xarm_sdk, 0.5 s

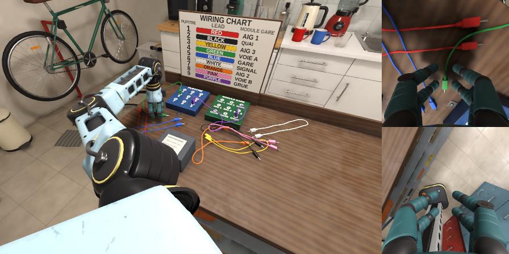R 396 -284 195, 0 0 -100, -23 -97 0, 25, tips 19 -20 131, 19 20 131, -19 20 131, -19 -20 131. L 197 717 23, 0 0 -100, 40 92 0, 25, tips 19 20 132, 19 -20 131, -19 -20 131, -19 20 131. Base. Head 66 44. Camera 85 77 532, 29 66 -69, 92 -40 0
right.set_servo_cartesian([396.1, -284.3, 195.2, 180.0, 0.0, -13.2])
right.set_gripper_position(187)
right.move_thumb(18.5, -20.4, 130.9)
right.move_index(18.6, 20.3, 130.7)
right.move_middle(-18.6, 20.4, 130.9)
right.move_ring(-18.6, -20.4, 130.9)
left.set_servo_cartesian([197.0, 716.7, 22.6, -179.9, -0.3, 156.6])
left.set_gripper_position(187)
left.move_thumb(18.7, 20.4, 131.5)
left.move_index(18.6, -20.4, 131.4)
left.move_middle(-18.6, -20.0, 131.0)
left.move_ring(-18.6, 20.4, 131.1)
base.move(0.0, 0.0, 0.0)
head.move(66.2, 43.5)

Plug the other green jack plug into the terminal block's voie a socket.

right.set_servo_cartesian([396.2, -284.5, 195.1, 180.0, 0.0, -13.2])
right.set_gripper_position(186)
right.move_thumb(18.5, -20.9, 130.7)
right.move_index(18.6, 21.0, 130.5)
right.move_middle(-18.6, 20.8, 130.8)
right.move_ring(-18.6, -20.9, 130.8)
left.set_servo_cartesian([196.9, 717.0, 14.0, -180.0, -0.2, 156.8])
left.set_gripper_position(11)
left.move_thumb(18.7, 8.2, 131.6)
left.move_index(18.6, -8.6, 131.4)
left.move_middle(-18.6, -10.2, 131.0)
left.move_ring(-18.6, 10.6, 131.1)
base.move(-0.1, 0.0, 0.0)
head.move(66.1, 43.5)
